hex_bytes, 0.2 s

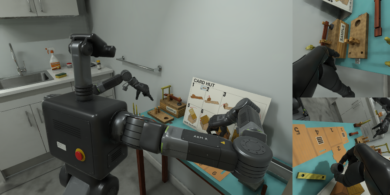R 322 547 729, 11 96 27, -91 -1 40, 12, tips 15 28 124, 15 67 125, 7 43 64, -10 41 57, -22 41 52. L -37 523 1153, 8 94 34, -97 0 24, 72, tips 15 12 123, 15 -106 124, 6 -43 74, -10 -40 66, -21 -39 59. Base. Camera 623, -2 41 91, 100 5 0

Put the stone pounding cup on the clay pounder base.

6E0A6E8638087D086BFFF7F480080280080080080081A7F880180C7F57FB80E7F080080080080080080040C800800800800800800800800800800800800800800800800800800
